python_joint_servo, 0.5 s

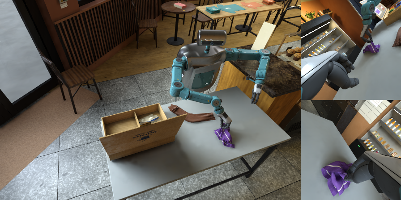R joints 103 33 -97 90 64 -51 43, 640 -103 83, 4 1 -100, 91 42 4, 0, tips 14 35 126, 19 49 125, 5 48 125. L joints 105 72 -94 122 70 -32 22, 544 209 152, 27 -21 -94, -73 58 -34, 30, tips 15 -25 124, 21 -69 126, 4 -69 125. Torso joints 197. Base. Camera 1232 -857 1162, -68 22 -70, 32 95 -2
right.servo_j([1.797, 0.571, -1.693, 1.570, 1.113, -0.898, 0.755])
right.gripper.move(0.000)
right.move_thumb(0.014, 0.035, 0.126)
right.move_index(0.019, 0.049, 0.125)
right.move_middle(0.005, 0.048, 0.125)
left.servo_j([1.825, 1.254, -1.647, 2.127, 1.221, -0.556, 0.390])
left.gripper.move(0.030)
left.move_thumb(0.015, -0.025, 0.124)
left.move_index(0.021, -0.069, 0.126)
left.move_middle(0.004, -0.069, 0.125)
torso.move(0.197)
base.move(0.000, 0.000, 0.000)

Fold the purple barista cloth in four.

right.servo_j([1.803, 0.556, -1.683, 1.561, 1.161, -0.885, 0.675])
right.move_thumb(0.017, 0.063, 0.116)
right.move_index(0.019, 0.034, 0.119)
right.move_middle(0.005, 0.042, 0.121)
left.move_thumb(0.015, -0.024, 0.124)
left.move_middle(0.004, -0.070, 0.125)
